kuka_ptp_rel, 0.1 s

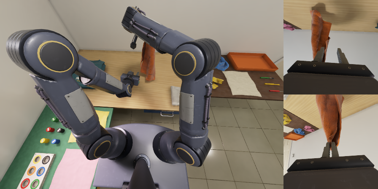R joints -41 48 -6 57 -61 71 78, 647 -14 1208, 68 -37 -64, 48 88 0, 6. L joints -31 30 -11 135 24 -48 -24, 497 81 1034, 90 -14 -41, 15 99 0, 43. Torso joints 548. Base. Head 3 60. Camera 39 4 1545, 49 3 -87, 5 -100 0

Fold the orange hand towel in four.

R: GRIP(7.5)
